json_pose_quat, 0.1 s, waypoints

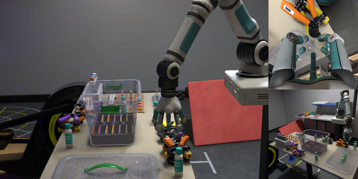R 460 272 143, 0 -1 -100, 6 100 -1, 52, tips 0 -34 147, 32 -11 147, 20 27 147, -20 27 147, -32 -10 147. Base. Camera 569 1751 718, 2 -97 -26, -100 -1 -3
{"arm": {"position": [0.460, 0.272, 0.143], "rotation": [0.001, -0.029, -1.000, 0.003], "gripper": 0.052, "thumb": [0.000, -0.034, 0.147], "index": [0.032, -0.011, 0.147], "middle": [0.020, 0.027, 0.147], "ring": [-0.020, 0.027, 0.147], "little": [-0.032, -0.010, 0.147]}, "base": [0.000, 0.000, 0.000]}

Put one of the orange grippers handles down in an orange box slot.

{"arm": {"position": [0.447, 0.287, 0.095], "rotation": [0.001, -0.013, -1.000, 0.001], "gripper": 0.051, "middle": [0.020, 0.028, 0.147], "ring": [-0.020, 0.028, 0.147]}}
